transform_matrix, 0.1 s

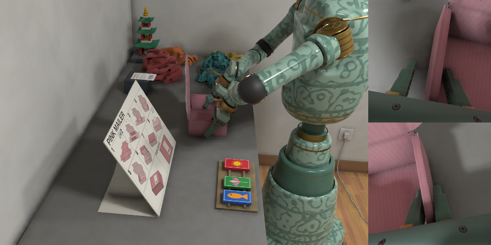R 465 -95 830, 58 5 -81, 7 -100 -2, 14. L 443 135 826, 52 4 -85, 5 -100 -1, 46. Base. Camera 395 1504 1659, 9 -86 -50, -99 -12 2
right matrix: 0.811 0.072 0.580 0.465 0.050 -0.997 0.054 -0.095 0.583 -0.015 -0.813 0.830; gripper: 0.014
left matrix: 0.854 0.051 0.518 0.443 0.037 -0.999 0.036 0.135 0.519 -0.012 -0.854 0.826; gripper: 0.046
base: 0.000 0.000 0.000

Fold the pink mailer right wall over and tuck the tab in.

right matrix: 0.806 0.072 0.588 0.466 0.049 -0.997 0.056 -0.095 0.591 -0.016 -0.807 0.835
left matrix: 0.854 0.051 0.519 0.444 0.037 -0.999 0.036 0.135 0.520 -0.011 -0.854 0.827; gripper: 0.006
